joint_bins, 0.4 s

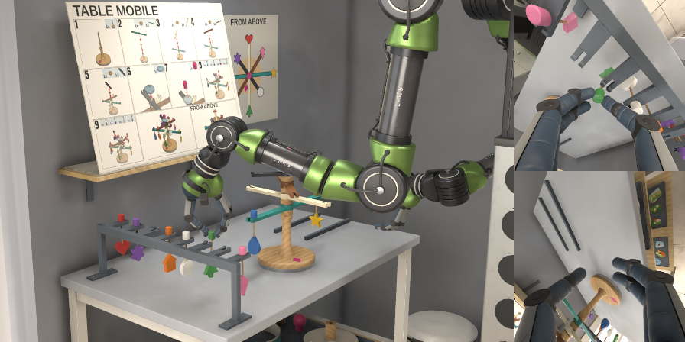R joints -66 -40 112 -88 -73 -61, 327 -139 870, 70 3 -72, -70 26 -67, 37, tips 0 -28 145, 12 27 147, -12 26 147. L joints 20 0 110 -1 -76 -158, 492 337 921, 3 -24 -97, 79 60 -12, 11, tips 0 11 145, 12 -14 146, -12 -19 147. Torso joints 697. Base. Camera -534 1478 1405, 60 -77 -22, -79 -62 0

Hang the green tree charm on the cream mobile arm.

128 128 128 128 128 128 75 128 128 128 128 128 128 128 128 128 88 96 172 101 112 171 0 128 128 128 128 128 128 128 128 128 128 128 128 128
